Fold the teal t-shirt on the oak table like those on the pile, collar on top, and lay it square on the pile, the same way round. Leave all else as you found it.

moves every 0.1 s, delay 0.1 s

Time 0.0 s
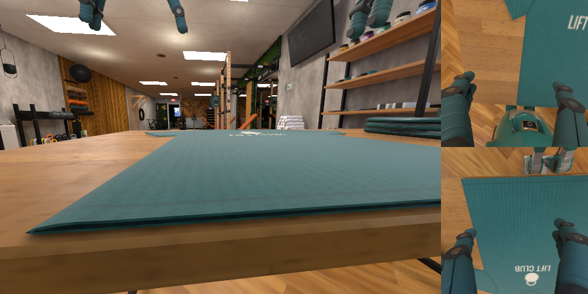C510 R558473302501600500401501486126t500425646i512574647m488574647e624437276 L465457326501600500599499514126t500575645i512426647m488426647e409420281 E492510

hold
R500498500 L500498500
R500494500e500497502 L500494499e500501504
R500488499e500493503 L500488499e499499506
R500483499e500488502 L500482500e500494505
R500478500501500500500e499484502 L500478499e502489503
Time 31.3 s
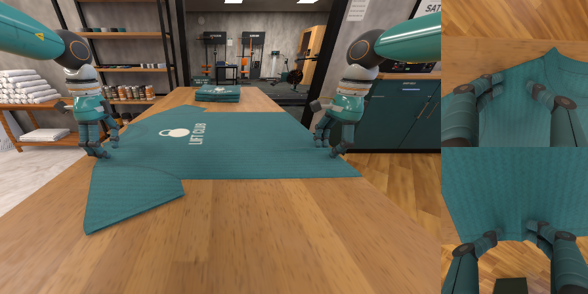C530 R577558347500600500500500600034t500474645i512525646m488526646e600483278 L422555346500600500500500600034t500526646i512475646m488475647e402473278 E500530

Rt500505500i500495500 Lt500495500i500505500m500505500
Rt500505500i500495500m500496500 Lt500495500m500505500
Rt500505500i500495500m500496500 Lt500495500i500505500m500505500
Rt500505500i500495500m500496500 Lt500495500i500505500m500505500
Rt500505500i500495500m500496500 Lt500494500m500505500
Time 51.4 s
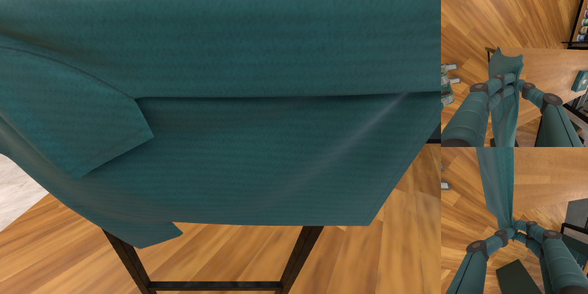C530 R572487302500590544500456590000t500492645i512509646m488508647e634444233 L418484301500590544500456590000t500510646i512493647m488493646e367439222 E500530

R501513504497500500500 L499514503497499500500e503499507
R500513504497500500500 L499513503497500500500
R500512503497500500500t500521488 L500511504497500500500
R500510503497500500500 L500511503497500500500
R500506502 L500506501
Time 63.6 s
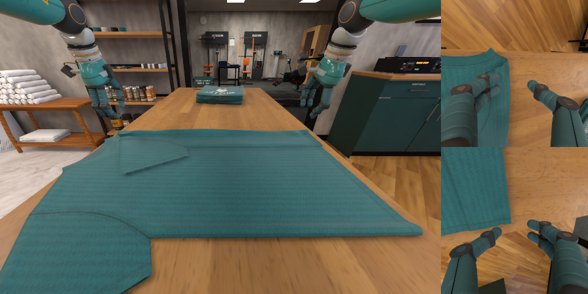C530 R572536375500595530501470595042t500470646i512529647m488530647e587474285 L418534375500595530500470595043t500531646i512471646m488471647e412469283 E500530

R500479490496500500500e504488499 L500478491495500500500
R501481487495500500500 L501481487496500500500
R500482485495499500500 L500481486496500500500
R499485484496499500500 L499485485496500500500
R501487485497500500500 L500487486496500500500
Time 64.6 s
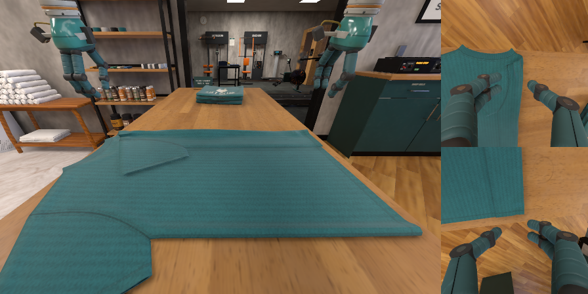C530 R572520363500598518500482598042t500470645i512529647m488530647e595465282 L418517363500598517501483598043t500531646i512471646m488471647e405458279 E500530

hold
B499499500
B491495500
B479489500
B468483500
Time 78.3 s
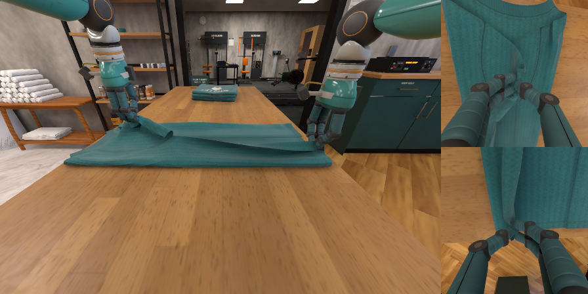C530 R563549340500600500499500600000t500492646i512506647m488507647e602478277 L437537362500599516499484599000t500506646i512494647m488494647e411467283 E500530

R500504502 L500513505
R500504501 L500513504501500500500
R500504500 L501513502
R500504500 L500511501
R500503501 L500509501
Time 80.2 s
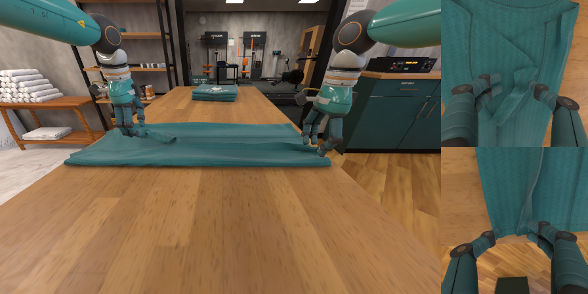C530 R563551341500600500499500600042t500470645i512529647m488529647e601480277 L437546364500598518499482598043t500531646i512471646m488471647e415473284 E500530

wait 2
R500500501 L500500501
R500500503 L500500503501500500500
R500500505501500500500 L500500505502500500500
R500500507 L500499506503500500500
R500500508 L500499507503500500500
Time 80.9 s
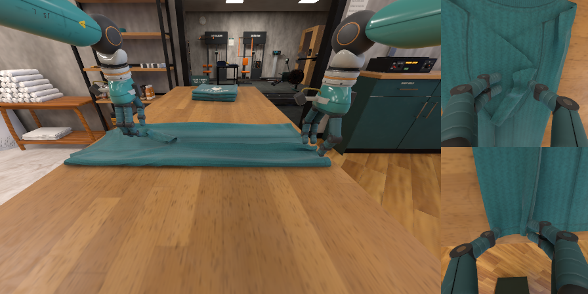C530 R563552342500600500499500600043t500469646i512529647m488530647e600480278 L437546365500598519499481598043t500531646i512471646m488471647e416473284 E500530

R500500509501500500500 L499499508503500500500
R499500509 L500500509503500500500
R499499510501500500500 L500500509504500500500
R500499510501500500500 L500499509504500500500
R500500510501500500500 L500499509504500500500
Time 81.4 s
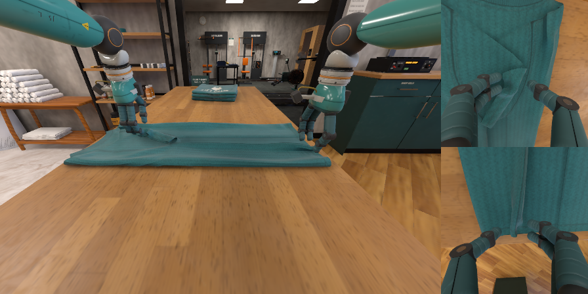C530 R563551347500600502499498600043t500469646i512529647m488530647e596480280 L437546370500597525499475597043t500531646i512471646m488471647e417474285 E500530

R500501511501500500500 L500499509504500500500
R500500511501500500500 L499500509504500500500
R500500510502500500500 L500499509504500500500
R500500509 L500499509503500500500
R499500508 L500499508503500500500
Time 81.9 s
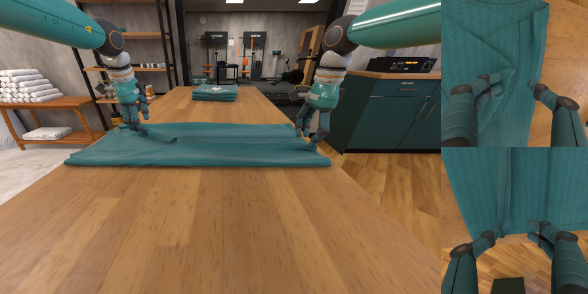C530 R563552353500600504499496600043t500469646i512529647m488530647e591481282 L436545375500595532499468595043t500531646i512471646m488471647e419475285 E500530

R499499508 L500500507503500500500
R500500507501500500500 L499500506503500500500
R500500506 L500500506
R501497505 L501495505502500500500
R500490504 L501488503
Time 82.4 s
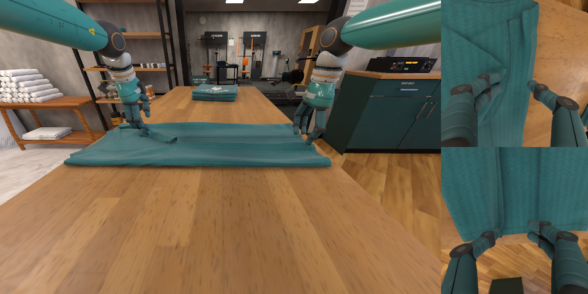C530 R563552357500600505499495600043t500469646i512529647m488530647e587481284 L436545379500593537499463593043t500531646i512471646m488471647e422476286 E500530

R499484503 L499481502
R499480502 L500478502
R500479502 L500475502
R501476502 L500474501499500500500
R501474500 L500473499497500500500
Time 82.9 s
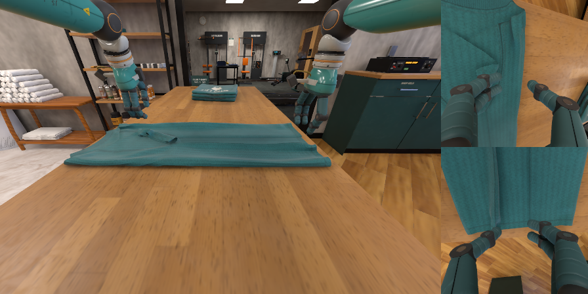C530 R563543358500600505499495600043t500469646i512529647m488530647e586477285 L436535380500593538499462593043t500531646i512471647m488471647e421471286 E500530

R500473499 L500474497496500500500
R498472498e504483499 L501473495495500500500
R496472496e504482499 L501474493495500500500
R495471495 L500474490495500500500
R494472494 L500476487494500500500
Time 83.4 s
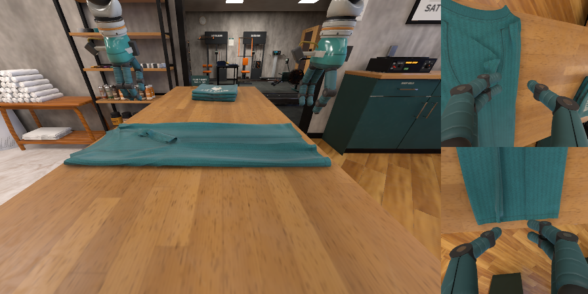C530 R562528358500600505500495600043t500469646i512529647m488530647e588469285 L437520378500595531499469595043t500531646i512471647m488471647e423463287 E500530

R493473493 L500477486495500500500
R492475491 L500479485495500500500
R492477490 L500483484495500500500
R493479491 L500485485496500500500
R493482492 L500487485497500500500
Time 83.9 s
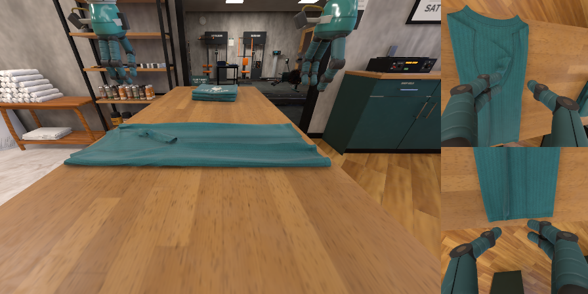C530 R558514354500600505500495600043t500469646i512529647m488530647e590462284 L437509370500598522500478598043t500531646i512471647m488471647e419456285 E500530

R494485492 L500490486497500500500
R496489494 L500493491
L501497496
R499499500 L500499499499499500500
hold
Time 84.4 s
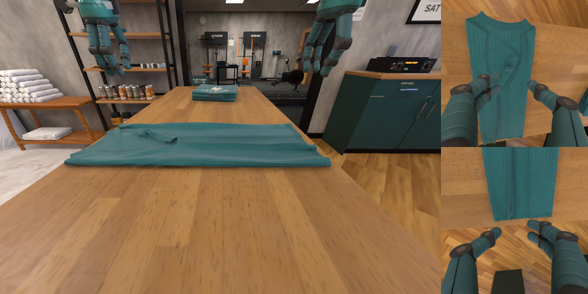C530 R556507350500600505500495600043t500469646i512529647m488530647e592459283 L437504364500598518500482598043t500531646i512471647m488471647e414452283 E500530

hold
hold
hold
B500498500
B499494500
B498490500
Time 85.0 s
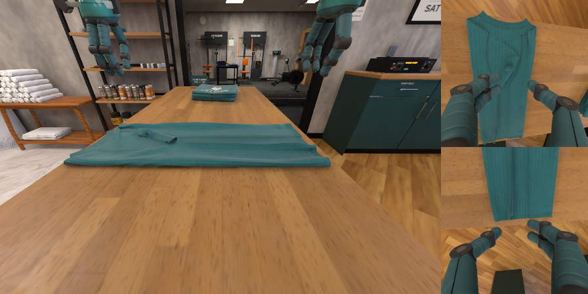C530 R556506351500600505500495600043t500469646i512529647m488530647e591459283 L437504364500598517499483598043t500531646i512471647m488471647e414452283 E500530

L502500500 B497486500
B496482500
B495479500
B494475500
B493472500
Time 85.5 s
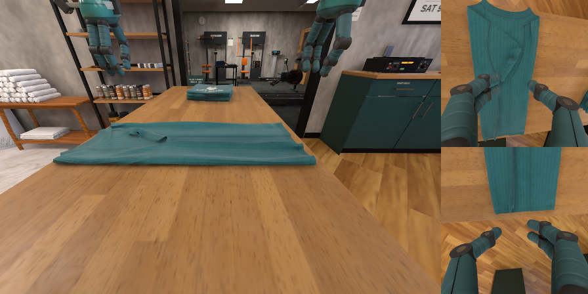C530 R556507351500600505500495600043t500469646i512529647m488530647e590459283 L437504364500598517499483598043t500531646i512471647m488471647e413452283 E500530

B493470500
B492467500
B492465501
B492464501
B492464500
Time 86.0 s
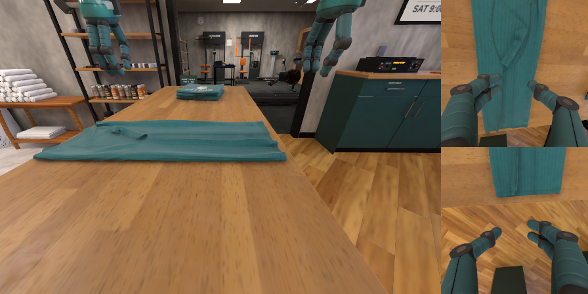C530 R556507351500600505500495600043t500469646i512529647m488530647e590459283 L437504364500598517499483598043t500531646i512471647m488471647e413452284 E500530

B491463500
B491462500
B491462500
B492463500
B492465500
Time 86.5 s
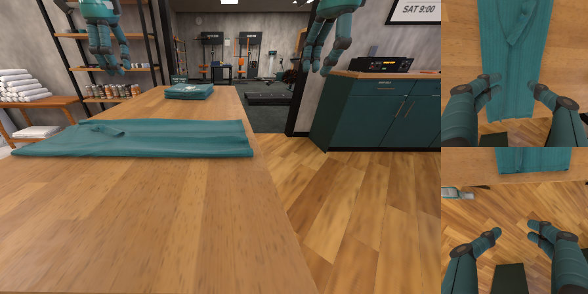C530 R556507351500600505500495600043t500469646i512529647m488530647e589459283 L437504364499598518499482598043t500531646i512471647m488471647e412452284 E500530

B492467500
B492469500
B493471501
B494473501
B495477500
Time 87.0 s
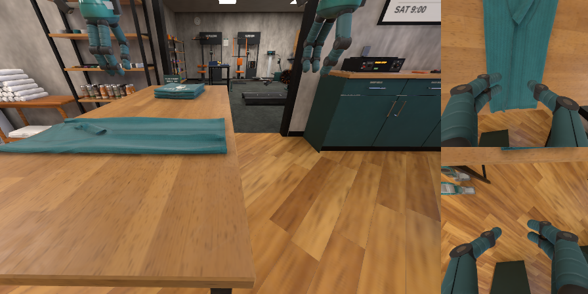C530 R556507351500600505500495600043t500469646i512529647m488530647e590459283 L437504364499598518499482598043t500531646i512471647m488471647e413452284 E500530

B496481500
B496484500
B497488500
B498492500
B499496500
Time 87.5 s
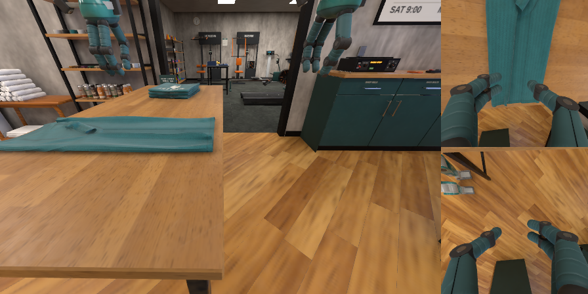C530 R556507351500600505500495600043t500469646i512529647m488530647e591459283 L437504364499598518499482598043t500531646i512471647m488471647e414452283 E500530

B500498501
B500497505
B500494510
B500491515
B500489520
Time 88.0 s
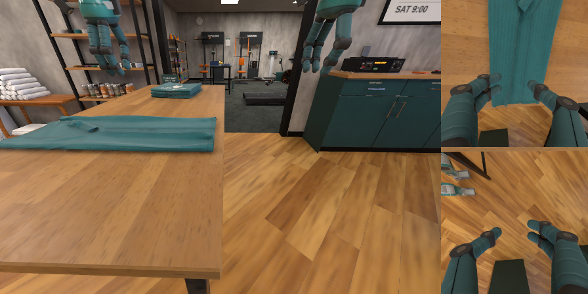C530 R556507351500600505500495600043t500469646i512529647m488530647e592459282 L437504364500598517499483598043t500531646i512471647m488471647e415452283 E500530

B501486526
B501484531
B501481535
B500478539
B500476543
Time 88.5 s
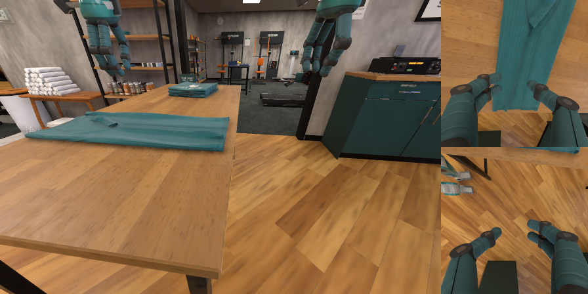C530 R556507351500600505500495600043t500469646i512529647m488530647e592459282 L437504364500598517499483598043t500531646i512471647m488471647e415452284 E500530

B501475547
B502473551
B502470554
B502468558
B502467561
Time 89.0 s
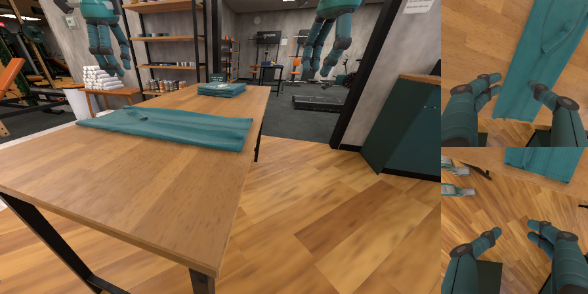C530 R556507351500600505500495600043t500469646i512529647m488530647e592459281 L437504364500598517499483598043t500531646i512471647m488471647e415452285 E500530

B502466563
B502465565
B502463567
B502462569
B502462571
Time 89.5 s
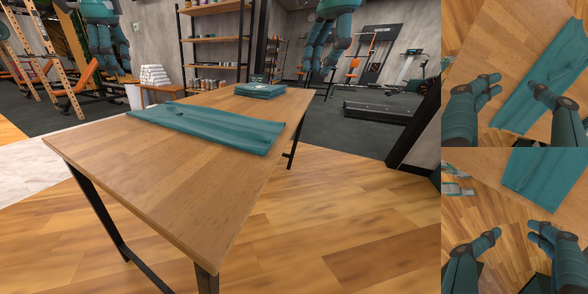C530 R556507351500600505500495600043t500469646i512529647m488530647e591459281 L437504364500598518499482598043t500531646i512471647m488471647e415452285 E500530

B503462572
B503461571
B503460572
B502461572
B502461572
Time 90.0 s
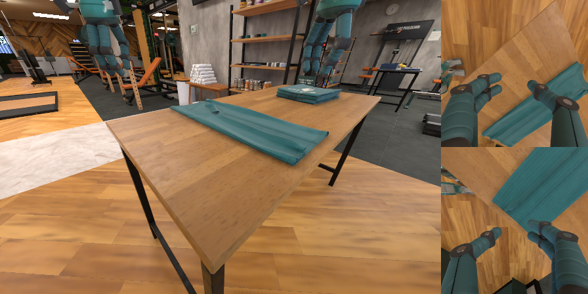C530 R556507351500600505500495600043t500469646i512529647m488530647e591459280 L437504364500598518499482598043t500531646i512471647m488471647e415452285 E500530

B503462571
B503462570
B502463568
B502464565
B502466563
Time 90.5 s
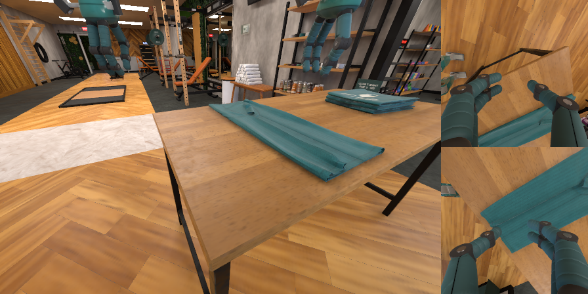C530 R556507351500600505500495600043t500469646i512529647m488530647e591459281 L437504364500598518499482598043t500531646i512471647m488471647e414452285 E500530

B502467561
B502468559
B502470555
B501472551
B501474548
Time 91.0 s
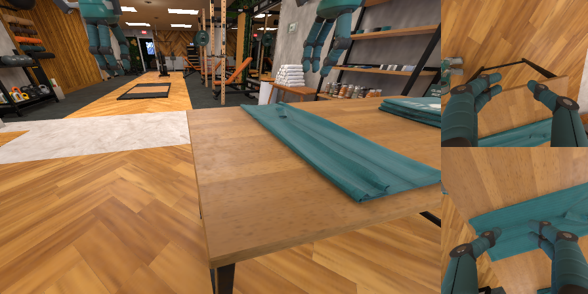C530 R556507351500600505500495600043t500469646i512529647m488530647e591459281 L437504364500598518499482598043t500531646i512471647m488471647e414452285 E500530

B501477544
B501479540
B500481535
B500483531
B500486526
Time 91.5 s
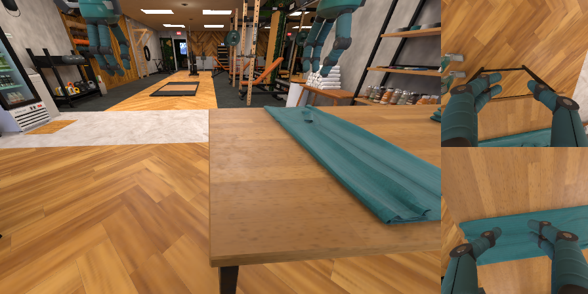C530 R556507351500600505500495600043t500469646i512529647m488530647e591459282 L437504364500598517499482598043t500531646i512471647m488471647e414452284 E500530

B500488521
B500491516
B501494511
B501497506
hold
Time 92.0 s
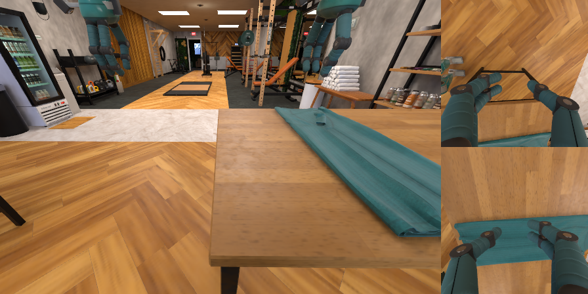C530 R556507351500600505500495600043t500469646i512529647m488530647e591459283 L437504364500598518499482598043t500531646i512471647m488471647e414452283 E500530

B499497500
B499494500
B500491500
B500487500
B500484500
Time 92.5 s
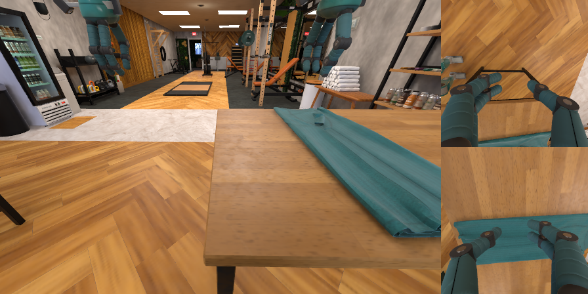C530 R556506351500600505500495600043t500469646i512529647m488530647e591459283 L437504364500598518499482598043t500531646i512471647m488471647e414452283 E500530

B500481500
B500478500
B500476501
B500474501
L500500500 B500471500
